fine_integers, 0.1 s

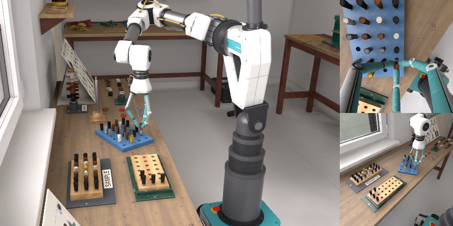R 387 -202 66, 0 0 -100, -99 13 0, 8, tips 0 -11 199, 10 6 199, -8 5 199. Base. Camera 690 1234 700, -26 -89 -37, -96 27 2
38746,-20196,6595,20750,-23568,-21,831,0,-1118,19874,960,558,19933,-808,479,19896,0,0,0

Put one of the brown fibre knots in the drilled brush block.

39095,-17169,10283,21661,-22736,-44,0,0,-218,19574,-340,-242,19333,317,-209,19406,1,-2,1
